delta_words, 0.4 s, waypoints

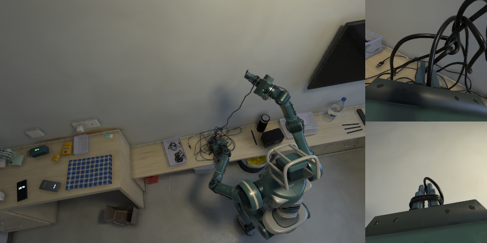R 270 989 838, -79 -22 57, 27 -96 0, 9. L 127 1871 918, -48 31 82, 86 0 51, 7. Base. Camera 1998, -6 86 50, 100 7 0

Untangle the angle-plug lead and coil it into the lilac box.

R right 0 tipaway 0 close 9 L right 0 tipaway 0 close 7 B500500500
